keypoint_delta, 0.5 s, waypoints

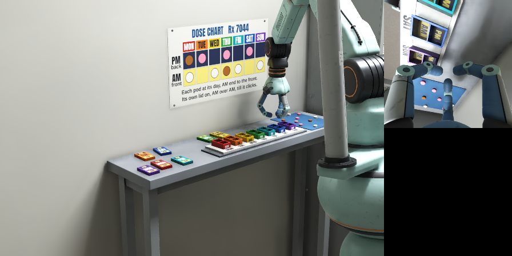R 291 524 1945, -1 100 0, -50 0 87, 23, tips 0 -19 132, 17 9 132, -17 10 132. Base. Camera 1416, 0 28 96, 100 2 0

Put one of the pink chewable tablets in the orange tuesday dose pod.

R597506603498500506503500498t500500500i500500500m499500500 B500500500
